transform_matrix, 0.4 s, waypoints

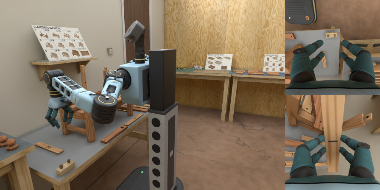R 518 -488 396, 36 68 -64, 74 21 64, 34, tips 19 -24 130, 19 26 131, -19 25 131, -19 -24 131. L 215 469 296, 0 0 -100, 0 100 0, 43, tips 18 30 131, 19 -30 131, -19 -30 131, -19 30 131. Base. Camera -541 947 648, 50 -82 -27, -86 -52 -3
right matrix: -0.571 0.738 0.360 0.518 0.702 0.211 0.681 -0.488 0.426 0.641 -0.638 0.396; gripper: 0.034; thumb: 0.019 -0.024 0.130; index: 0.019 0.026 0.131; middle: -0.019 0.025 0.131; ring: -0.019 -0.024 0.131
left matrix: -1.000 -0.004 0.000 0.215 -0.004 1.000 -0.001 0.469 0.000 -0.001 -1.000 0.296; gripper: 0.043; thumb: 0.018 0.030 0.131; index: 0.019 -0.030 0.131; middle: -0.019 -0.030 0.131; ring: -0.019 0.030 0.131
base: 0.000 0.000 0.000

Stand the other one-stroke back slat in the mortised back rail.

right matrix: -0.344 0.739 0.579 0.526 0.625 -0.280 0.729 -0.384 0.701 0.613 -0.365 0.427; gripper: 0.019; thumb: 0.019 -0.005 0.123; index: 0.019 -0.006 0.117; middle: -0.019 -0.006 0.117; ring: -0.019 0.004 0.118
left matrix: -1.000 -0.004 0.000 0.215 -0.004 1.000 0.000 0.468 0.000 0.000 -1.000 0.296; gripper: 0.044; thumb: 0.018 0.029 0.131; ring: -0.019 0.029 0.131
